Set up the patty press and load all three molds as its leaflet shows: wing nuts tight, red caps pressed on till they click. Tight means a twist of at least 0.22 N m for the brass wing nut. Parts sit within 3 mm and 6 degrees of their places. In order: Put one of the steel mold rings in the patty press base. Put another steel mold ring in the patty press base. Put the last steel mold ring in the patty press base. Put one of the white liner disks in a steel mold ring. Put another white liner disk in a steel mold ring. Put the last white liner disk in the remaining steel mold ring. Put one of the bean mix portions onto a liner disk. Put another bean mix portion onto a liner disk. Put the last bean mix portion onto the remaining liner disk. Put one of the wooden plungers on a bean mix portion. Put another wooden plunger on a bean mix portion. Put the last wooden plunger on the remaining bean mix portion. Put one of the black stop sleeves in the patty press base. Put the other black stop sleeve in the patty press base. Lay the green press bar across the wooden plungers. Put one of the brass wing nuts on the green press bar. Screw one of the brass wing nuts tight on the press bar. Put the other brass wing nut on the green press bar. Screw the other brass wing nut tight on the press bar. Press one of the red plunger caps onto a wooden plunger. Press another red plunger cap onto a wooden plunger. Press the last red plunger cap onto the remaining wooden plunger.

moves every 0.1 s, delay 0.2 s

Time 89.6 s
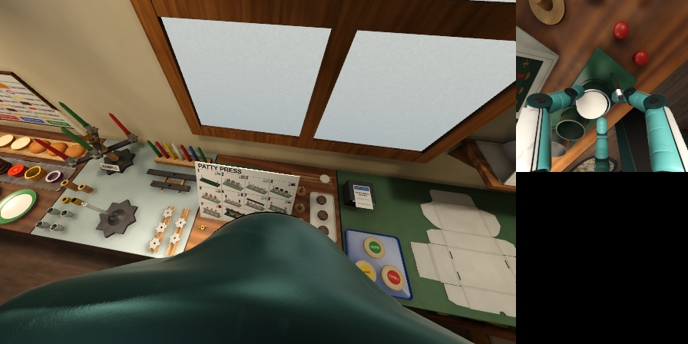C559 R530691269500600500497500400055t500460653i523513649m465520652e465635241

Rm499501500
Ri504502500
Ri502501500
hold
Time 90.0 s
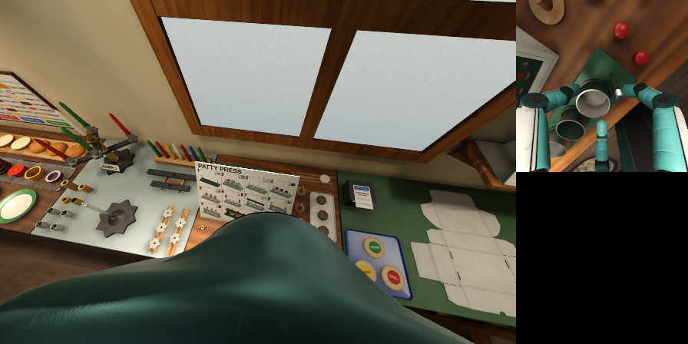C559 R530691269500600500497500400075t500454653i538522652m460523652e464635241

hold
R501487501
R503473504
R508464511500501500500
R513464518
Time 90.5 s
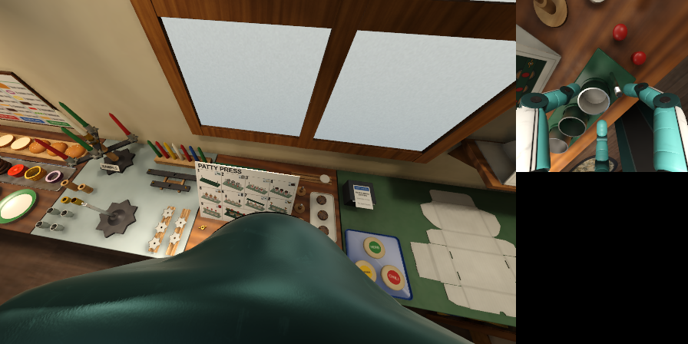C559 R531686270501600500497500400075t500454653i539523652m460523652e465636241

R522477528500502501500
R528493538500503501500
R531501543500503500500
R531502543500503500500
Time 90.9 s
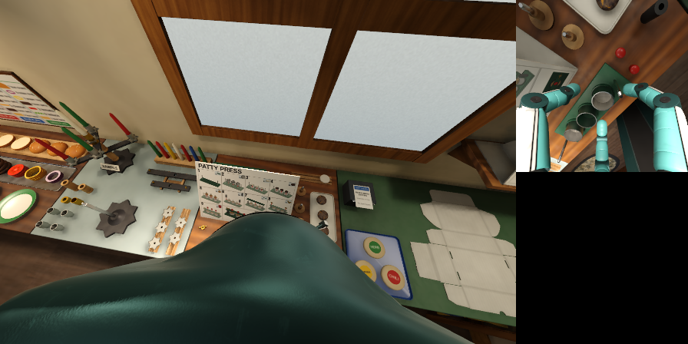C559 R538675280500600500495500400075t500454653i539523652m460523652e478641238

R530502542501503500500
R530503542501503500500
R530504541501503500500
R531504541501503499500
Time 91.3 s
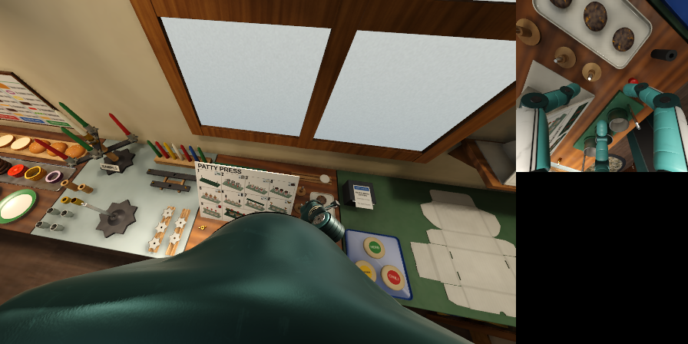C559 R552676299500600499490499401075t500454653i539523652m460523652e499645244

R531505541501503499500
R531505541500503499500
R530506541500503500500
R530506541501503500500
